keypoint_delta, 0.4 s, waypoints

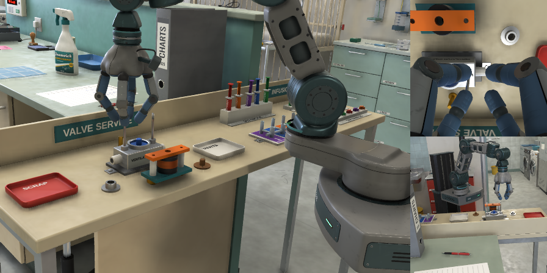R -157 293 959, 0 100 0, -100 0 0, 31, tips 0 -26 158, 25 0 157, 0 25 157, -25 0 157. Base. Camera 439, 2 33 94, 100 -6 0

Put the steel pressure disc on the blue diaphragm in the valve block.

R480585424504500499495500499t500500500i499500500m500500500r500500500 B500500500
